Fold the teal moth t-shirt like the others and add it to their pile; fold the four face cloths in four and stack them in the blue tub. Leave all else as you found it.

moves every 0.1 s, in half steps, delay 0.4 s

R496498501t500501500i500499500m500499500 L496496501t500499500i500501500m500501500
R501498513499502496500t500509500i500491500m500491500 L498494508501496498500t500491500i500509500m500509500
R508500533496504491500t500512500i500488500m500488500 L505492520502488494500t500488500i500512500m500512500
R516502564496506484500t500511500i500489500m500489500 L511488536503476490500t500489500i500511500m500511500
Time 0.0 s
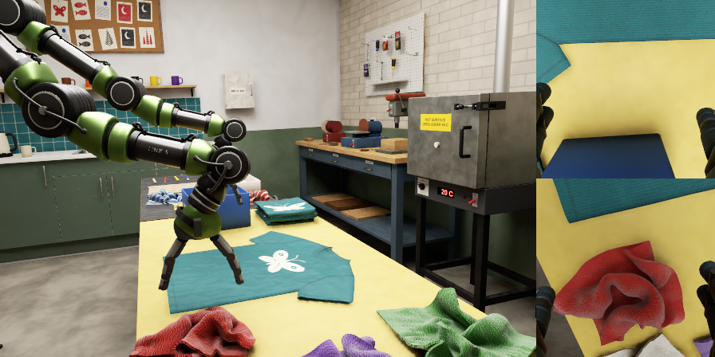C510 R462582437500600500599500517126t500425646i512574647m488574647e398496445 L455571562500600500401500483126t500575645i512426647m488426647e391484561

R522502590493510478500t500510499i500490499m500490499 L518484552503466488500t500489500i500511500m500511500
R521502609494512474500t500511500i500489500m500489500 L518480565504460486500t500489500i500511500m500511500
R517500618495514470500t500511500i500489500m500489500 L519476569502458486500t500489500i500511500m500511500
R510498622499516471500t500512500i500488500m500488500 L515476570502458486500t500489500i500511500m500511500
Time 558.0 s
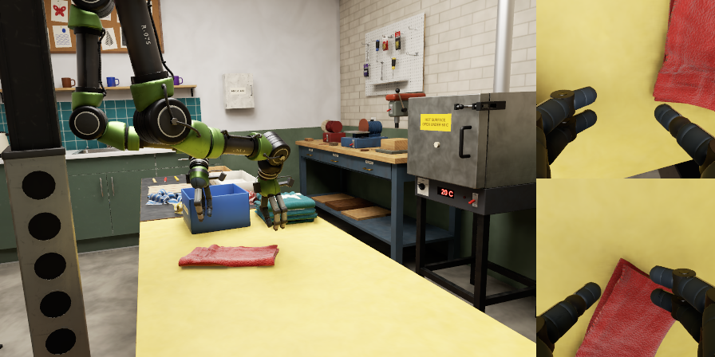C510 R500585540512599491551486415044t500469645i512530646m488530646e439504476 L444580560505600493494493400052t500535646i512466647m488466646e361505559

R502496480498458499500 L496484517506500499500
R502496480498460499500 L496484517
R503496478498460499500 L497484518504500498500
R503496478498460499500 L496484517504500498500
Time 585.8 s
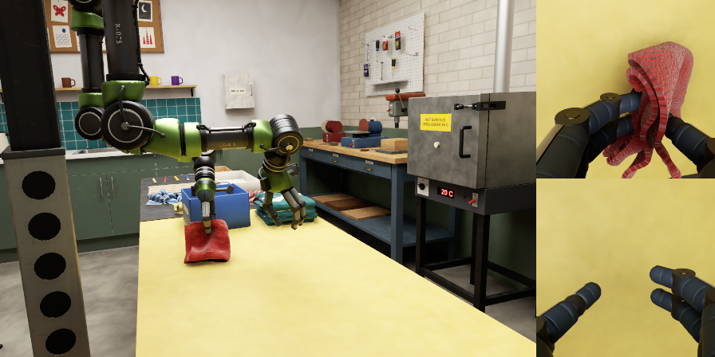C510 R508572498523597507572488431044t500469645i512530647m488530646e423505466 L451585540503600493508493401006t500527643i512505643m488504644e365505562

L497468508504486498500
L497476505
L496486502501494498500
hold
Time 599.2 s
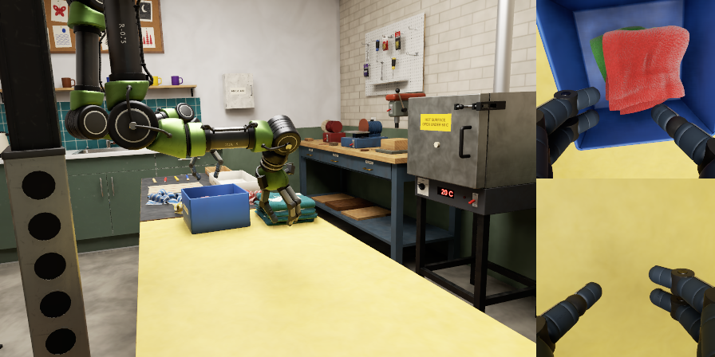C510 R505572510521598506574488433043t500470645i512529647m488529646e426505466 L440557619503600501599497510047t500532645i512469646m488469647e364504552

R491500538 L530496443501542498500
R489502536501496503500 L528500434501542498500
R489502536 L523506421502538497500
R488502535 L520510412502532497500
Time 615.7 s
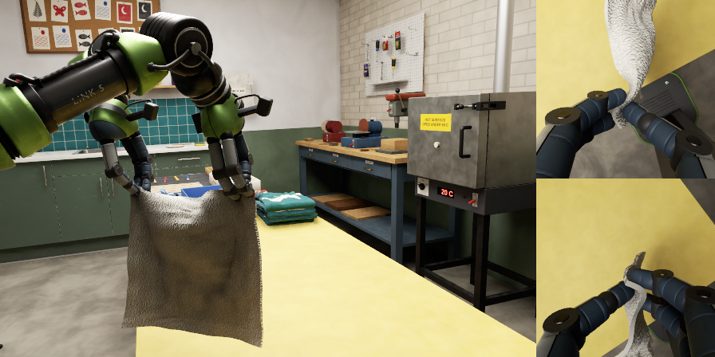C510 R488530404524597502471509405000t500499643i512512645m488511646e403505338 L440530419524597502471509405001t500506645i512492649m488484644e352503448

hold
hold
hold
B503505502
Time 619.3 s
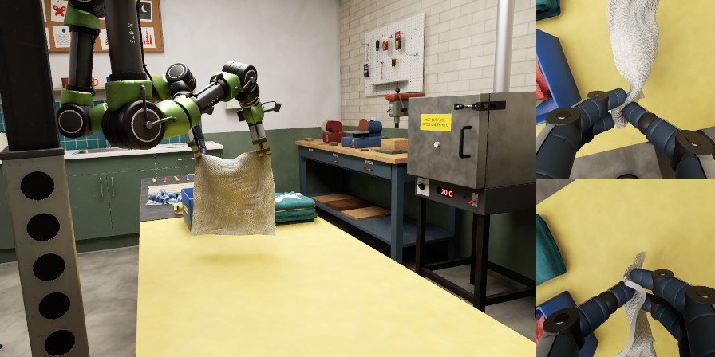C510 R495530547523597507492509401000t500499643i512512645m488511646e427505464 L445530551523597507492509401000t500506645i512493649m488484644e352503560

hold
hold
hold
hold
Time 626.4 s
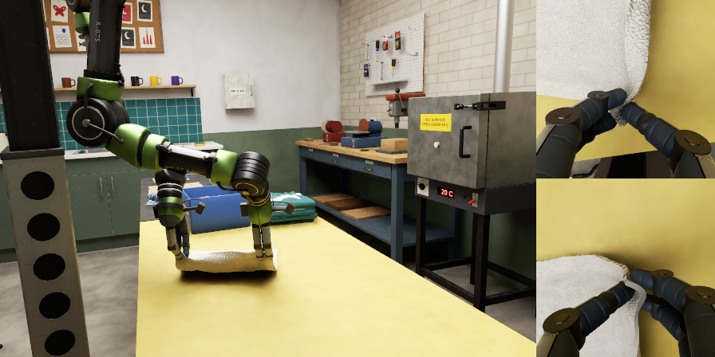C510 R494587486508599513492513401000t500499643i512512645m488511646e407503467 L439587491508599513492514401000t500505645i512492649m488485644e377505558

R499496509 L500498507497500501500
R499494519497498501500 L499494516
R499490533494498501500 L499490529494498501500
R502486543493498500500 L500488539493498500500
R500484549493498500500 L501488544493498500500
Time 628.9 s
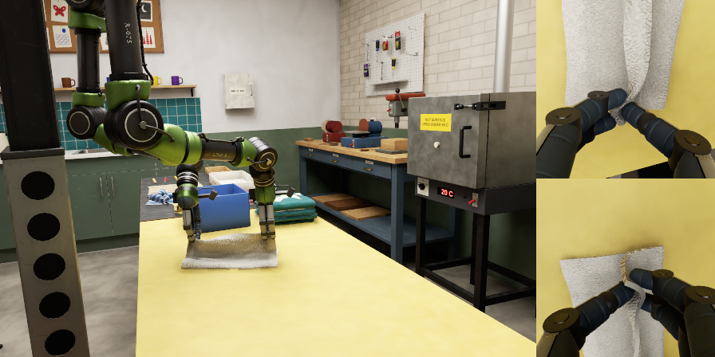C510 R496588523505598482494482402000t500499643i512512645m488511647e427505465 L441588526505600492494492401000t500505645i512493649m488485644e360504564

R501530527490498500500 L498522523499500502500
R499524519492498502500 L499516516
R500518514493500500500 L499512512
hold
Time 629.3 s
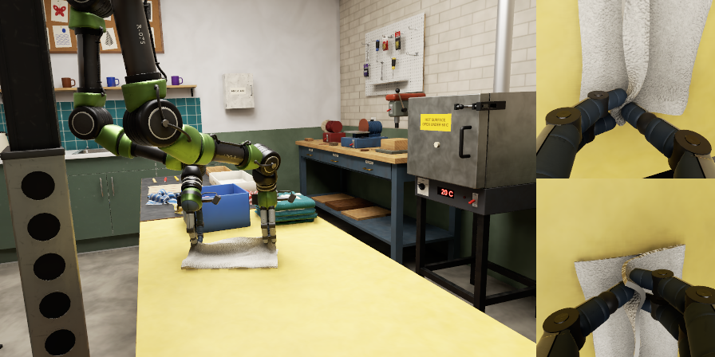C510 R496594531502596472495472404000t500499643i512512645m488511647e437505474 L441593533503599488494488401000t500505645i512493649m488485644e362505562

hold
R498500499
hold
hold
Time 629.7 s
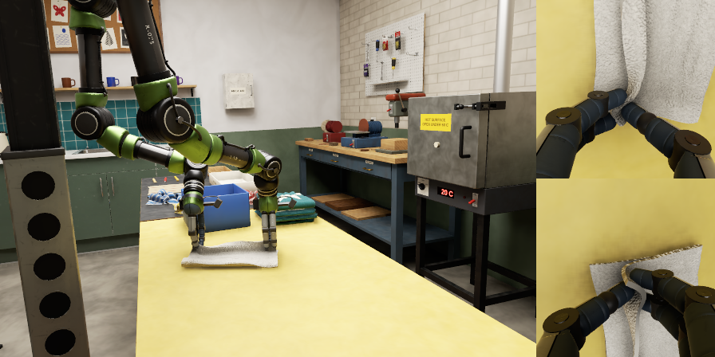C510 R497598534501595468495468405000t500499643i512512645m488511647e441504478 L441596535502599487494488401000t500505645i512493649m488485644e364505561

hold
R499500502t500520487m500479490 L499500502
R499500504t500509493i500493496m500488494 Lt500498498i500507496m500496501
R500498507t500487501i500507501m500505499 Lt500516501i500488498m500487502
R500498507t500473502i500517502m500517500 L499498502t500523501i500477498m500482503
R500498507t500470503i500519502m500521501 Lt500530501i500477498m500484502
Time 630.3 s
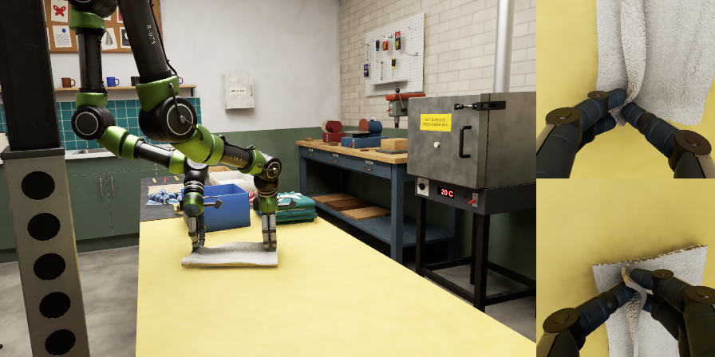C510 R497599534502594467495467406000t500499643i512512645m488511647e441503479 L442596536502599488494488401000t500505645i512493649m488485644e364505561

R498498506m500517501 Lt500520500i500480499
R497498508t500490500i500506500m500507500 Li500490499
R497498508t500498500 L497498501t500503500
R499498509 L499498502
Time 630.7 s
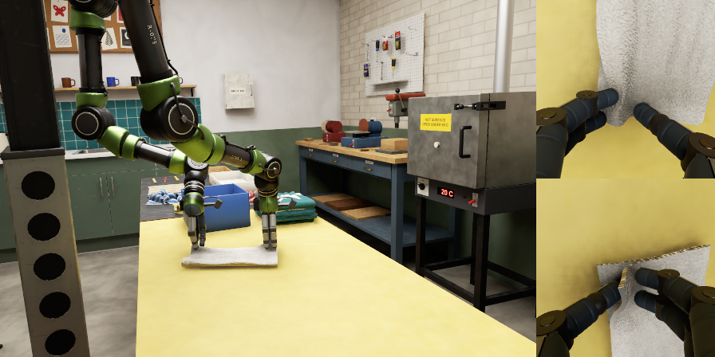C510 R497599536502594467495467406019t500483645i512521646m488519646e442503480 L442596536502599488494488401027t500520646i512480648m488473646e364505561

R500498507
R500498507
R500498507
R500498507 L499498502
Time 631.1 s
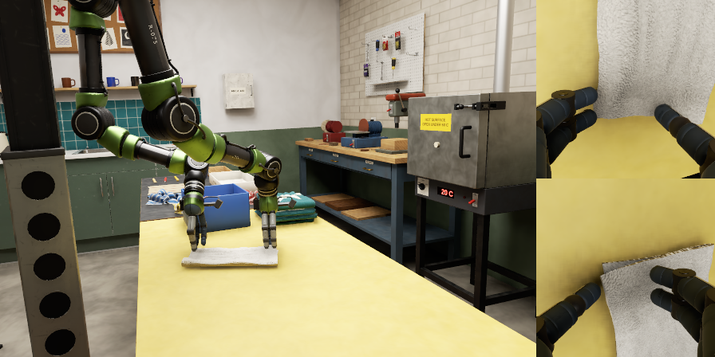C510 R497599537502594467495467406044t500469645i512530646m488530646e442503481 L442596536502599488494488401052t500535646i512466646m488466647e364505561

R500498507
R498498506
R498498506
hold
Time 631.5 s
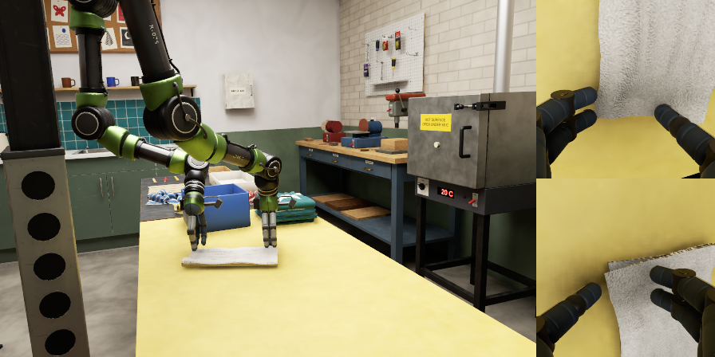C510 R497599539502594467495467406044t500469645i512530646m488530646e443503482 L442596537502599488494488401052t500535646i512466646m488466647e364505561

hold
hold
hold
hold
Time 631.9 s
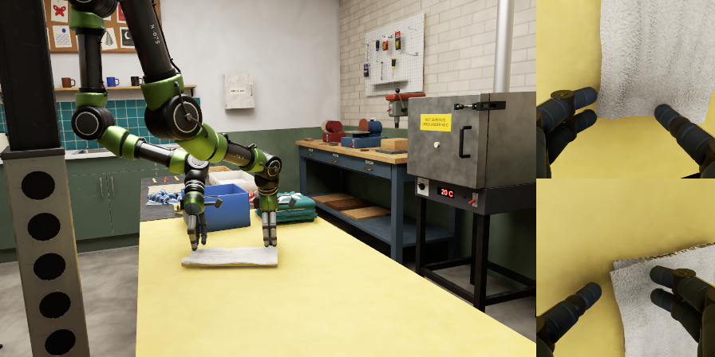C510 R497599540502594467495467406044t500469645i512530646m488530646e444502483 L442596537502599488494488401052t500535646i512466646m488466647e364505561

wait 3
R498488496506500499500 L498488503
R499476494510500500500 L499474509503500499500
R498460489517500500500 L498458513506500499500
R499452487520500499500 L497448518508500498500
R499456484518494498500 L498450523508500498500
R500468486513486499500 L501458527
R501482488507474500500 L501472527506500499500
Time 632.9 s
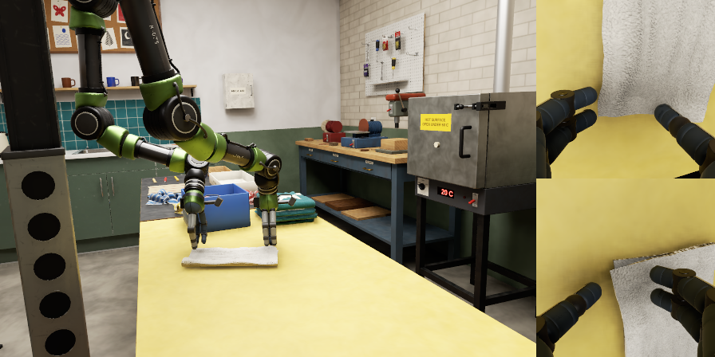C510 R497597540502595469495469405044t500469645i512530646m488530646e442503481 L442594538502599488494488401052t500535646i512466646m488466647e363505561

R502490490504466501500 L498480523
R501494491503460499500 L500484522504500498500
R500492490503458499500 L498484520504500498500
R500492490502458501500 L498484520
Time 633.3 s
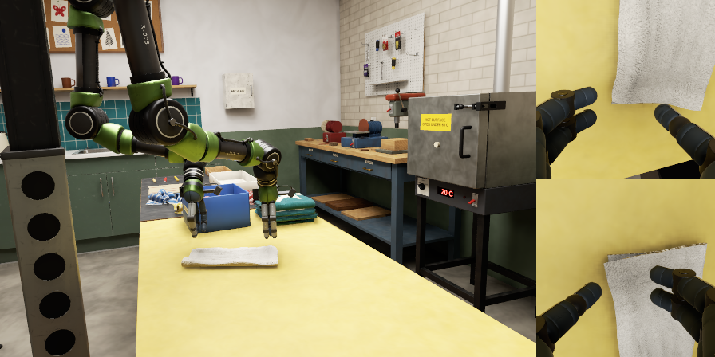C510 R497590538503598479498480402044t500469645i512530646m488530646e437505474 L442586541503600492494492400052t500535646i512466646m488466647e359504561

R499494487500458500500 L497484522504500498500
R501494488500458500500 L499484526
R502496487500458500500 L498484528504500498500
R502494487502458501500 L499484529
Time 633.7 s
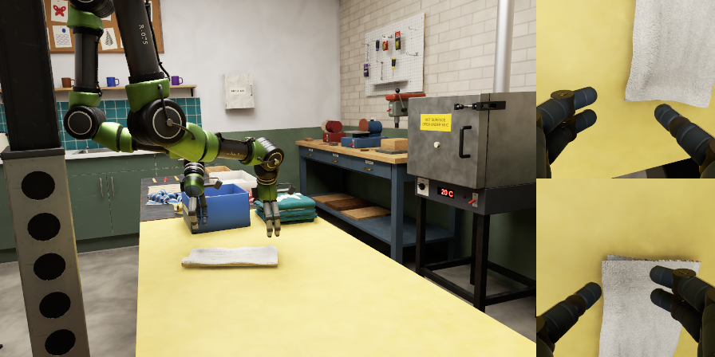C510 R498589536507598483519482403044t500469645i512530646m488530646e436505473 L442583546504600494494494400052t500535646i512466646m488466647e358504560

R502496487502458501500 L498484528504500498500
R502496487503458499500 L498482528
R502496487501458498500 L498482528504500498500
R500494486501458498500 L498482528
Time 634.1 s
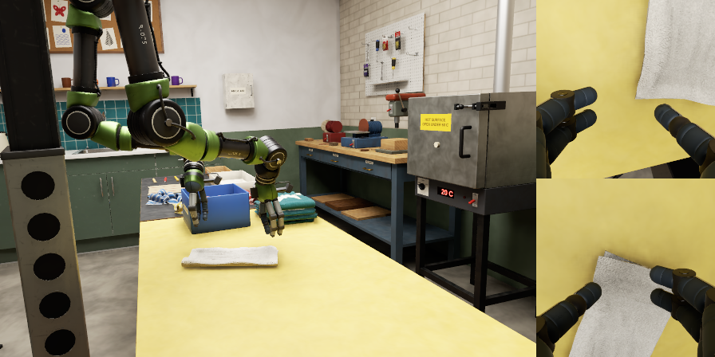C510 R498588534511598485542482411044t500469645i512530646m488530646e437505473 L442581550505600496494496400052t500535646i512466646m488466647e357504559

R500494486500458500500 L499484526504500498500
R502494487502458501500 L498484528
R502496487502460501500 L499484529504500498500
R502496487500460500500 L499482529
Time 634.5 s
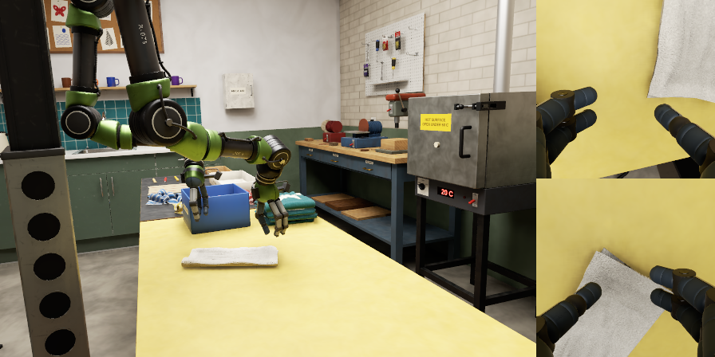C510 R499587532515598490565483426044t500469645i512530646m488530646e437505473 L442577556507600498494498400052t500535646i512466646m488466647e356504558

R500496486500458500500 L499482526504500498500
R500494486500458500500 L499482526
R500494486502458501500 L498482528504500498500
R502494487500458500500 L498484528
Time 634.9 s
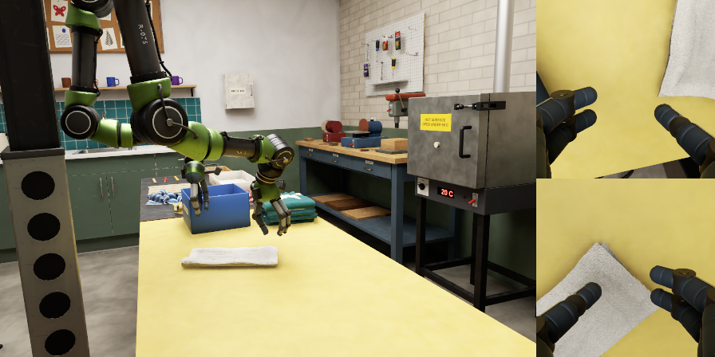C510 R499587530516599494579484442044t500469645i512530646m488530646e438505473 L442575560508600499494499400052t500535646i512466646m488466647e356504557

R502496487500458500500 L498484528504500498500
R502496487500462500500 L499484526
R502496490500466500500 L498486523504498498500
R501496491501474498500 L499488519
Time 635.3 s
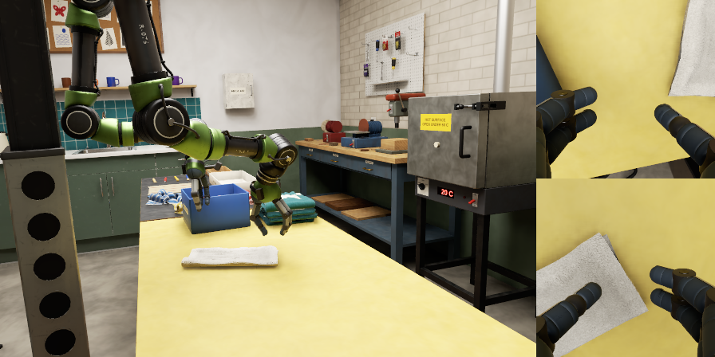C510 R499586528517599499591484463044t500469645i512530646m488530646e439504473 L442572565509600501494501400052t500535646i512466646m488466647e357504556

R501496496501480498500 L499492512
R499498494500488500500 L498494506
hold
hold
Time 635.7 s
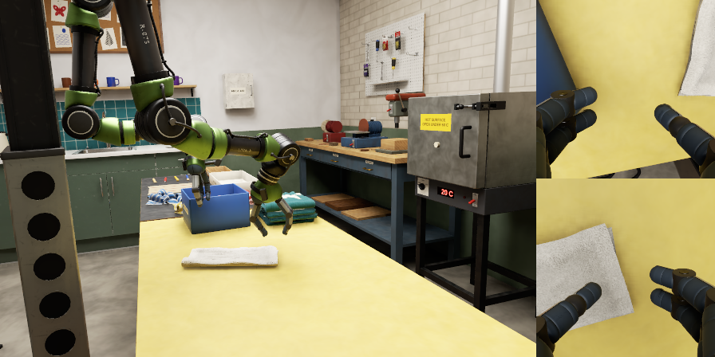C510 R500585526517599504598484487044t500469645i512530646m488530646e440504474 L442569570510599503494503400052t500535646i512466646m488466647e357504555

hold
R496506499499500504500t500498500i500501500m500502500
R494516498499498509500
R493530495498496513500
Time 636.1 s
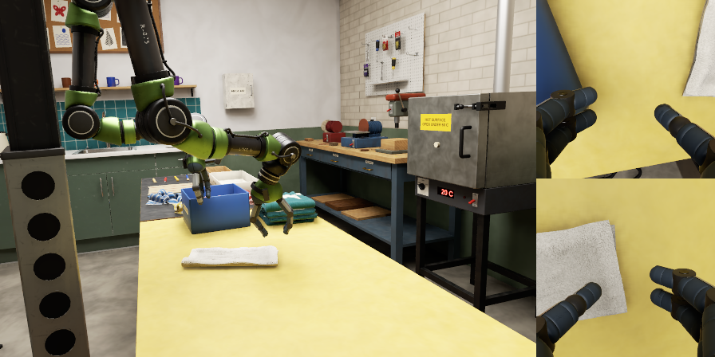C510 R500585525517598505598484494044t500469645i512530646m488530646e440504474 L442569571510599503495504400052t500535646i512466646m488466647e357504555

R492540494497496518500i500501500
R493546495496496519500 L500500500
R492548494495496521500
R492544494496496519500
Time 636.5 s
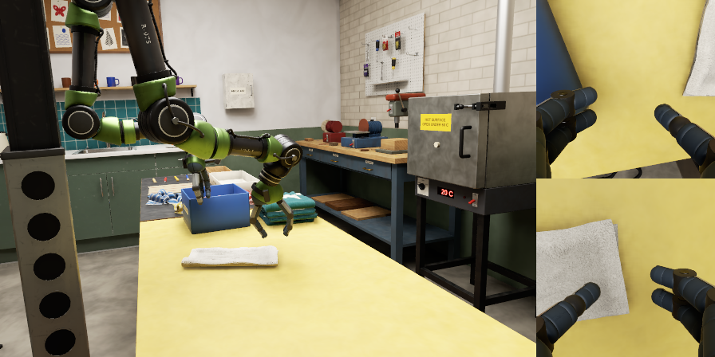C510 R500587525514599505599487495046t500468645i512531646m488531646e441504474 L442569571510599503495504400052t500535646i512466646m488466647e357504555

R491538496495496518500
R492528497497496515500
R494520498498498510500
R497512498
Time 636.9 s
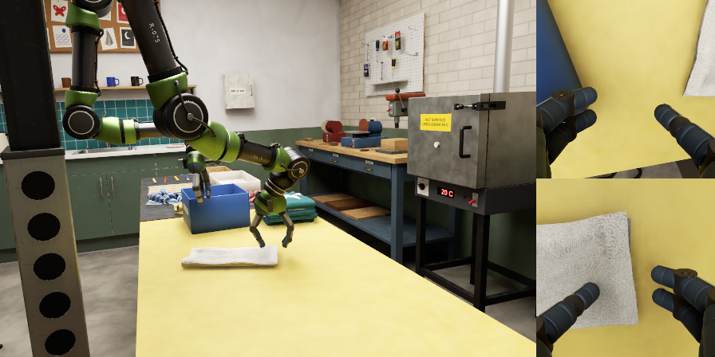C510 R498595524502600503600498497047t500467645i512531646m488532646e448502479 L442569571510599503495504400052t500535646i512466646m488466647e358504555

R497510498
R498508499
R498508499
R498508499
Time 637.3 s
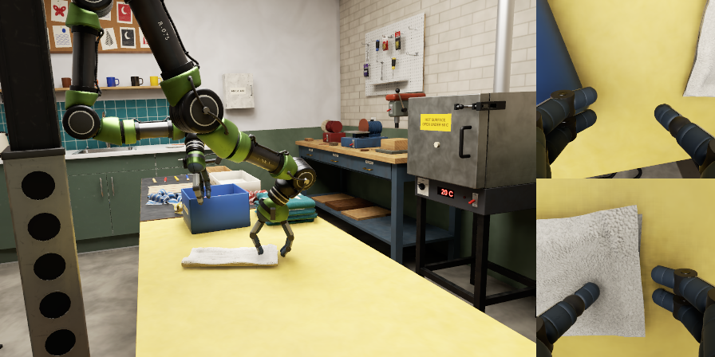C510 R497600524493600501600507499047t500467645i512531646m488532646e457499484 L442569571510599503495504400052t500535646i512466646m488466647e358504555

R498508499
hold
R498504499
R498504499
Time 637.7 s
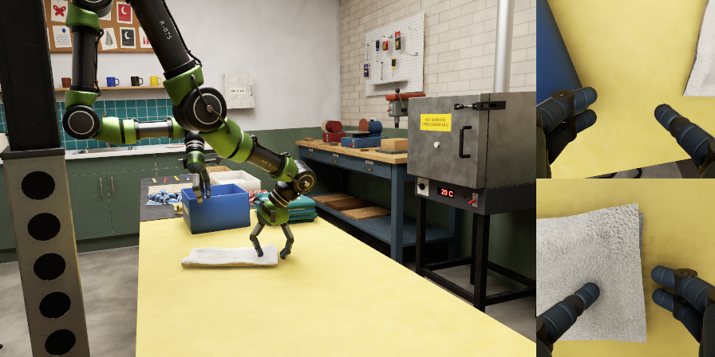C510 R497602524493600501600507499047t500467645i512531646m488532646e458498485 L442569571510599503495504400052t500535646i512466646m488466647e358504555

hold
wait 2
Rt500505500i500496500m500496500
R496504499
Ri500496500
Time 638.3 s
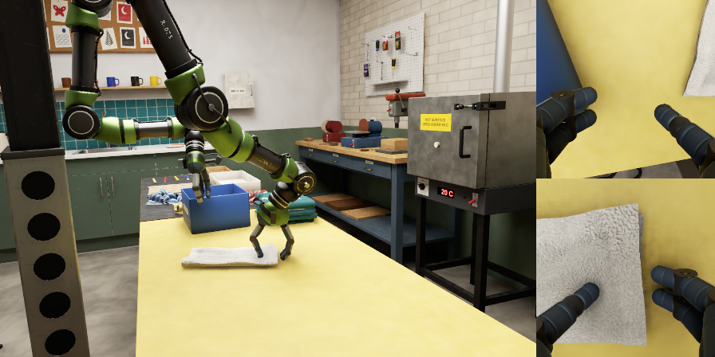C510 R497602524493600501600507499047t500467645i512531646m488531646e459498486 L442569571510599503495504400052t500535646i512466646m488466647e358504555

R494504498t500505500i500496500m500496500
R494504498i500496500m500496500
Rt500505500i500496500m500496500
R496504499i500496500m500496500
R496504499t500504500i500496500m500496500
R496504499t500499500i500496500m500496500
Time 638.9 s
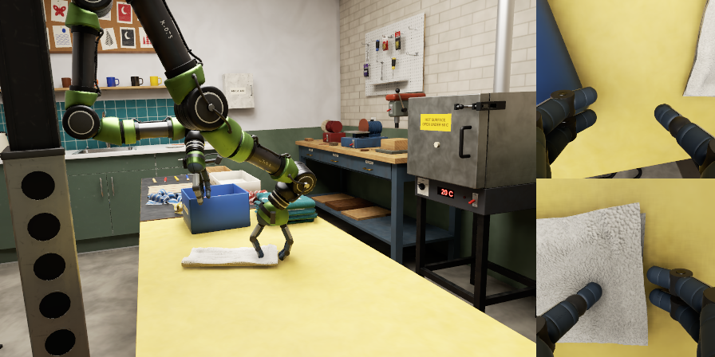C510 R497602524493600501600507499041t500470645i512527646m488528646e459498485 L442569571510599503495504400052t500535646i512466646m488466647e358504555

R496504499i500496500m500496500
R496504499i500496500m500496500
R494504498i500496500m500496500
Ri500496501m500496501
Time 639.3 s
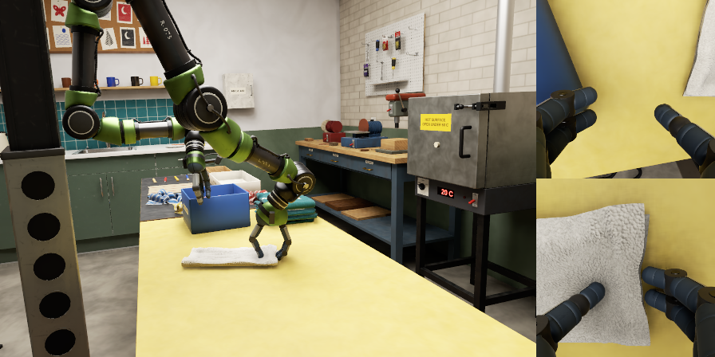C510 R496602524492600501600508499034t500473645i512523646m488524646e459498485 L442569571510599503495504400052t500535646i512466646m488466647e358504555

R491502499i500496501m500496501
Ri500495500m500496500
R491504499i500494500m500494500
R491504499i500494500m500494500
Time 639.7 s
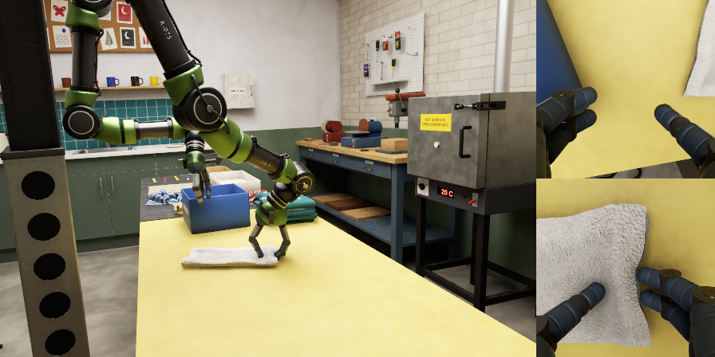C510 R496602524493600501600507499029t500473645i512518646m488519646e458498485 L442569571510599503495504400052t500535646i512466646m488466647e358504555

Ri500494500m500495500
Ri500494500m500494500
Ri500493499m500494499
Ri500494499m500494499
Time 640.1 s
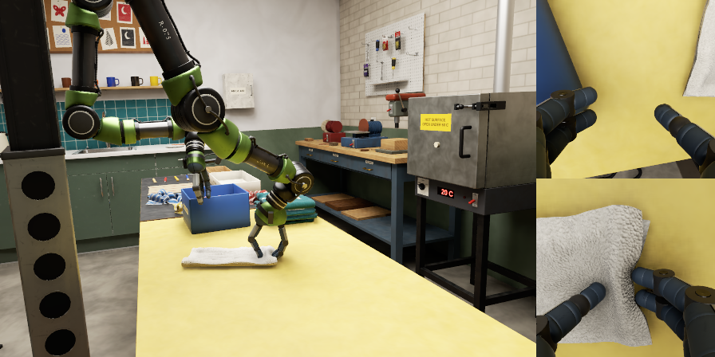C510 R495602524493600501600507499024t500473645i512513647m488515647e457499485 L442569571510599503495504400052t500535646i512466646m488466647e358504555

Ri500494500m500494500
Ri500495500m500495500
Rm500495500
Rt500503500i500495498m500496498
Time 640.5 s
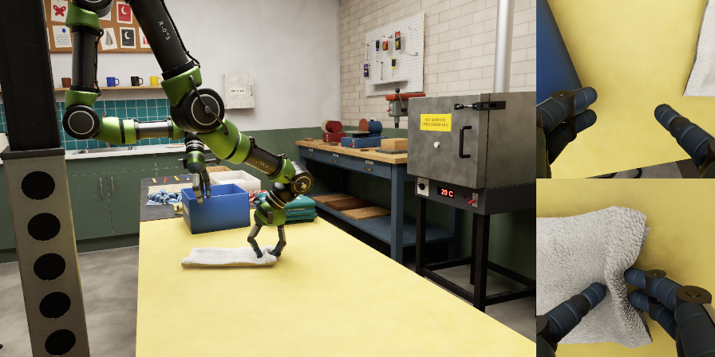C510 R495602524493600501600507499018t500473644i512507647m488509647e457499484 L442569571510599503495504400052t500535646i512466646m488466647e358504555

Rt500514497i500488494m500490495
Rt500523492i500482489m500484490
Rt500526490i500480488m500483490
Rm500483490
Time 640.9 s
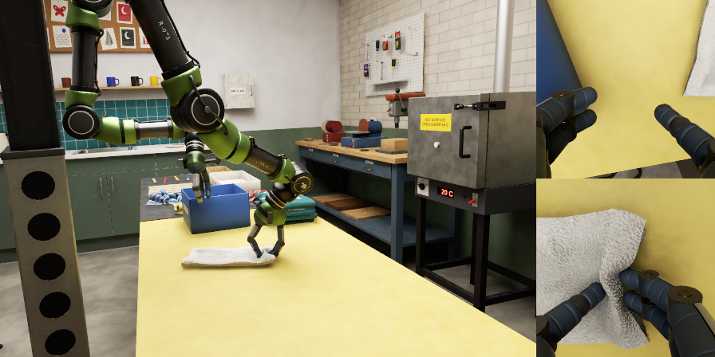C510 R495602524493600501600507499013t500473645i512503647m488503647e457499484 L442569571510599503495504400052t500535646i512466646m488466647e358504555

Rm500484491
R498500499t500523491
R498498499
R498494499
